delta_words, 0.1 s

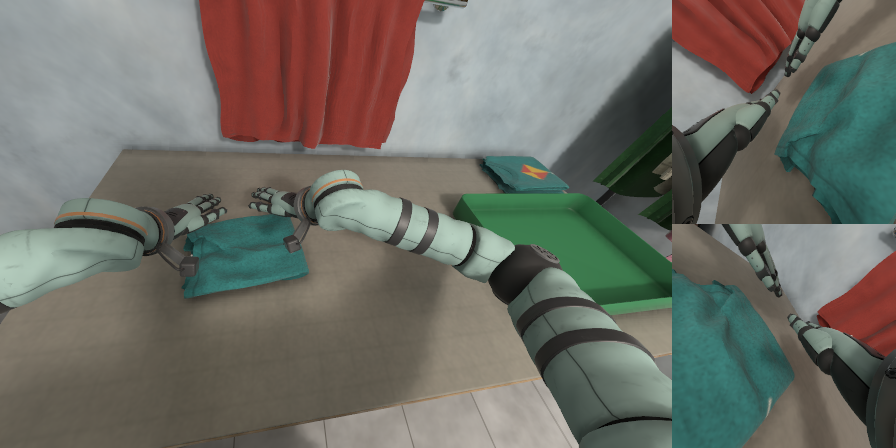R -60 401 379, -14 98 14, -67 -20 71, 24, tips 47 87 63, 22 120 82, 4 128 86. L -197 398 322, 2 98 21, -8 21 -97, 25, tips 47 -87 62, 22 -121 81, 4 -129 86. Base. Head -21 24. Camera 1160, 9 70 70, 99 -13 0

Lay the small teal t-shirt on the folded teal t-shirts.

R left 2 up 14 away 17 tipnear 3 cw 4 tipright 3t500500500i500500500m500501500 L left 7 up 13 away 17 tipnear 5 ccw 4t501500501i500499499m500500500 B500500500
